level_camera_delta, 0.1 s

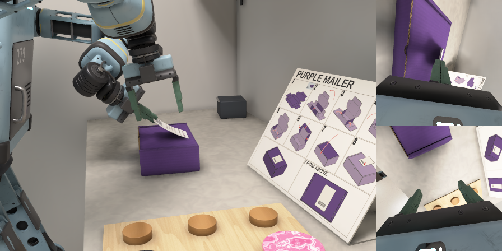R -76 197 866, 17 98 1, 98 -17 0, 90. L -115 260 1061, 70 61 38, 63 -77 9, 0. Base. Camera 397, -1 26 96, 100 4 0

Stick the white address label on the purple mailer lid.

R500500500 L489522498500500500501 B500500500
